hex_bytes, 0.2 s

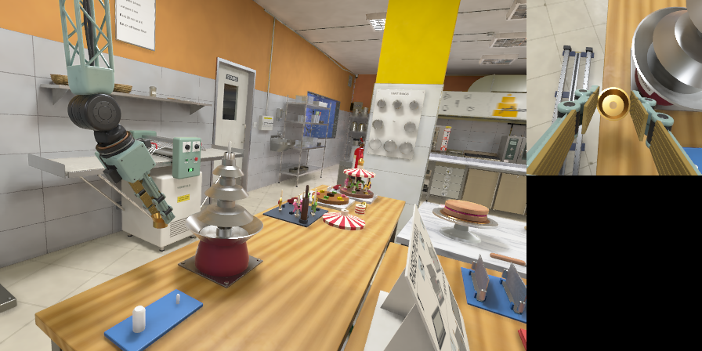R -286 308 825, 31 85 43, 81 0 -59, 52. Camera 1344, 2 20 98, 100 -9 0

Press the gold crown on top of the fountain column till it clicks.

95684861C800800800C4C
